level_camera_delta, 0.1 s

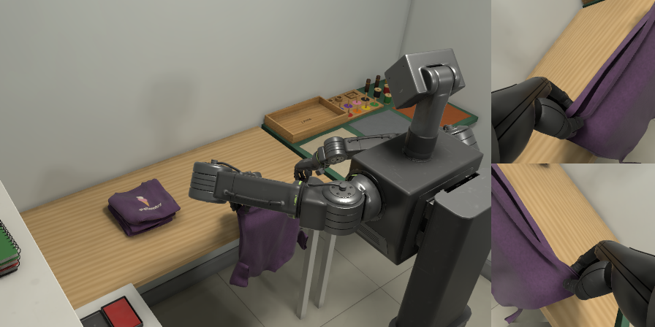R 234 1116 1414, 0 100 -1, -81 1 59, 0, tips 14 37 103, 17 49 106, 3 47 105, -10 41 102, -23 43 92. L 35 1117 1268, 1 100 -1, 32 -1 -95, 0, tips 13 -34 103, 16 -46 105, 3 -45 104, -10 -42 103, -23 -44 92. Base. Camera 1181, 2 59 81, 100 -3 0

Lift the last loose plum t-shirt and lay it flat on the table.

R483519524501503501500t501515493i500486495m501495498l500500500 L482518524501497501500t502484493i500510496m500503499r500499500l500499500
